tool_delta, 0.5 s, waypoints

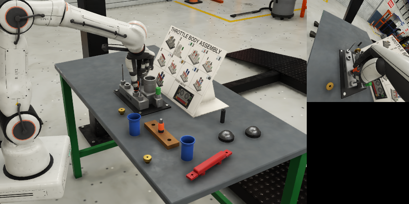R -76 647 1373, 2 100 4, 8 -4 100, 12, tips 21 49 177, 34 82 178, 8 83 178, -15 61 79, -31 60 72. Base. Camera 764, 0 48 88, 100 0 0

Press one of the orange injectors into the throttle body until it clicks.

R501499511500500500488t501513496i499494498m500494497r500500500l501499501 B500500500
